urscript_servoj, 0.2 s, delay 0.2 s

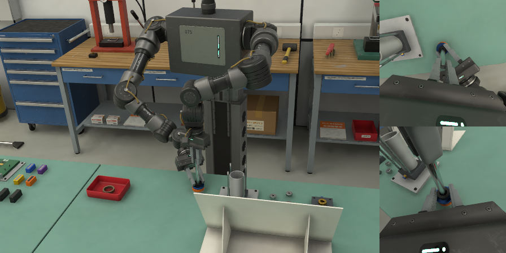R joints 60 4 -120 82 17 -38 -101, 530 135 43, 59 63 -50, 73 -68 0, 30. L joints 89 17 -107 91 -73 -1 154, 530 135 141, 0 0 -100, -18 -98 0, 13. Torso joints 803. Camera 1760 750 1018, -79 -41 -47, -43 90 -6
servoj([1.0491, 0.0746, -2.0947, 1.4336, 0.2948, -0.6613, -1.7552]) # right
rq_move(186) # right
servoj([1.5619, 0.2884, -1.8650, 1.5850, -1.2767, -0.0162, 2.6825]) # left
rq_move(225) # left
set_torso([0.803])

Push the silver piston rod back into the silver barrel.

servoj([1.0461, 0.0728, -2.0927, 1.4334, 0.2966, -0.6710, -1.7544]) # right
rq_move(121) # right
servoj([1.5606, 0.2897, -1.8633, 1.5826, -1.2763, -0.0142, 2.6876]) # left
rq_move(255) # left
